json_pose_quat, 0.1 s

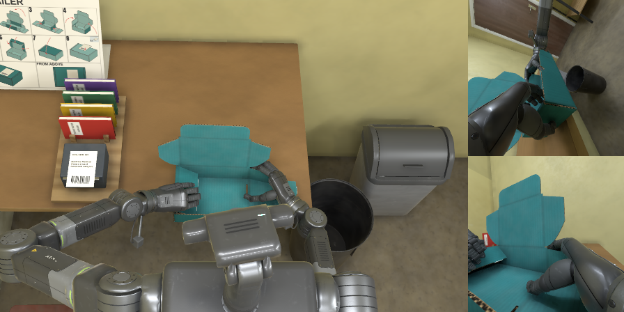R 486 -71 829, 33 81 -48, 81 2 59, 74, tips 30 7 124, 21 95 125, 4 97 125, -12 97 122, -28 96 106. L 419 133 839, 51 -17 -85, 1 98 -19, 54, tips 15 -21 124, 20 -92 126, 4 -87 125, -12 -88 121, -28 -87 110. Base. Camera -318 75 2420, 49 -5 -87, -2 -100 5
{"right": {"position": [0.486, -0.071, 0.829], "rotation": [0.111, -0.493, -0.704, -0.498], "gripper": 0.074, "thumb": [0.030, 0.007, 0.124], "index": [0.021, 0.095, 0.125], "middle": [0.004, 0.097, 0.125], "ring": [-0.012, 0.097, 0.122], "little": [-0.028, 0.096, 0.106]}, "left": {"position": [0.419, 0.133, 0.839], "rotation": [0.261, -0.019, 0.961, -0.093], "gripper": 0.054, "thumb": [0.015, -0.021, 0.124], "index": [0.020, -0.092, 0.126], "middle": [0.004, -0.087, 0.125], "ring": [-0.012, -0.088, 0.121], "little": [-0.028, -0.087, 0.110]}, "base": [0.000, 0.000, 0.000]}

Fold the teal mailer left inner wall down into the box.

{"right": {"position": [0.482, -0.071, 0.817], "rotation": [0.104, -0.491, -0.713, -0.490], "gripper": 0.093, "thumb": [0.013, -0.014, 0.120], "index": [0.021, 0.092, 0.126], "ring": [-0.012, 0.098, 0.122], "little": [-0.028, 0.098, 0.105]}, "left": {"position": [0.420, 0.132, 0.830], "rotation": [0.253, 0.007, 0.967, -0.018], "gripper": 0.037, "thumb": [0.016, -0.023, 0.124], "index": [0.021, -0.088, 0.126], "middle": [0.004, -0.086, 0.125], "ring": [-0.012, -0.087, 0.121], "little": [-0.028, -0.087, 0.109]}}
